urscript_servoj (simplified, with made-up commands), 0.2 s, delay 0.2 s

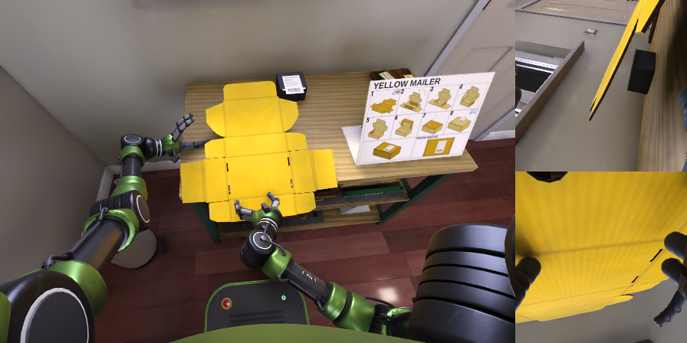R joints -52 -19 116 -60 -85 -31, 431 -23 12, 77 27 -58, -28 96 8, 100, tips 0 -60 145, 12 58 146, -12 58 146. L joints 16 36 38 66 -83 -105, 693 157 87, 27 -93 26, 7 -25 -97, 126, tips 0 75 145, 12 -74 147, -12 -74 147. Torso joints 529. Base. Head -5 59. Camera 100 -5 759, 51 -5 -86, -9 -100 0
right: servoj([-0.9145, -0.3336, 2.0200, -1.0418, -1.4794, -0.5495])
right: rq_move(52)
right: set_thumb([0.000, -0.060, 0.145])
right: set_index([0.012, 0.058, 0.146])
right: set_middle([-0.012, 0.058, 0.146])
left: servoj([0.2853, 0.6296, 0.6557, 1.1521, -1.4539, -1.8306])
left: rq_move(0)
left: set_thumb([0.000, 0.075, 0.145])
left: set_index([0.012, -0.074, 0.147])
left: set_middle([-0.012, -0.074, 0.147])
set_torso([0.529])
set_base([0.000, 0.000, 0.0000])
set_head([-0.0886, 1.0296])

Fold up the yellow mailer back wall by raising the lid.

right: servoj([-0.9042, -0.3333, 2.0338, -1.0310, -1.4767, -0.5657])
right: set_thumb([0.000, -0.059, 0.145])
left: servoj([0.1619, 0.5742, 0.7574, 1.1637, -1.3469, -1.7327])
left: set_thumb([0.000, 0.076, 0.145])
set_base([0.000, 0.000, -0.0004])
